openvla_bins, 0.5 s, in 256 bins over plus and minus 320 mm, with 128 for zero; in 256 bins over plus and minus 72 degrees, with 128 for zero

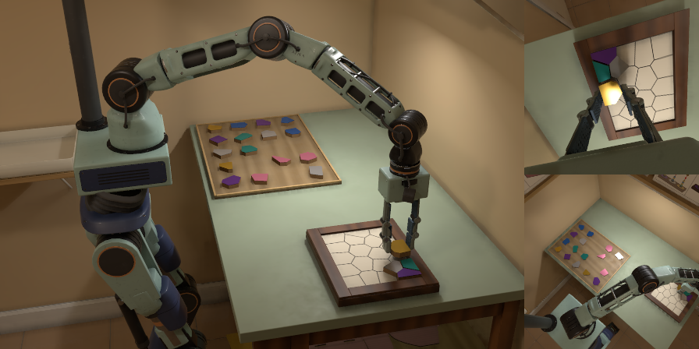R 313 152 1490, 3 88 47, -98 12 -16, 43. Base. Camera 907, -3 -88 -47

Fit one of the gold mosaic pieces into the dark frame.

129 134 130 127 127 128 71 128 128 128
